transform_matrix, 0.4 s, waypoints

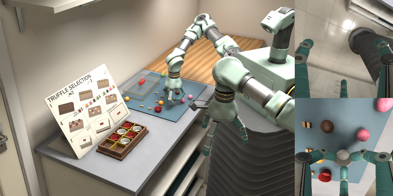R 215 -478 891, 0 0 -100, -30 96 0, 33, tips 0 -26 132, 20 11 132, -21 12 132. L 409 192 1159, 0 0 -100, 0 -100 0, 142, tips 0 82 147, 71 -41 147, -71 -41 147. Base. Camera 946 860 1786, -34 -79 -50, -92 40 0
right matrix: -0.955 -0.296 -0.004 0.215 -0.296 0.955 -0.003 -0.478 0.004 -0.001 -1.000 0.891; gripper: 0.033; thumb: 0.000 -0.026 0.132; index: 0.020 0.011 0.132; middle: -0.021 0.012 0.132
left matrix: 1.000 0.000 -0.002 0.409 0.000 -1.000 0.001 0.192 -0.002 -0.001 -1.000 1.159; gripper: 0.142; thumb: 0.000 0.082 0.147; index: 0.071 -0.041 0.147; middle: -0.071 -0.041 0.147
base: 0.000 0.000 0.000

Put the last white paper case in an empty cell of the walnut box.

right matrix: -0.955 -0.297 -0.004 0.215 -0.297 0.955 -0.002 -0.477 0.004 -0.001 -1.000 0.915; gripper: 0.018; thumb: 0.000 -0.024 0.131; index: 0.016 0.009 0.130; middle: -0.017 0.010 0.130
left matrix: 1.000 0.001 -0.001 0.409 0.001 -1.000 0.000 0.192 -0.001 0.000 -1.000 1.159
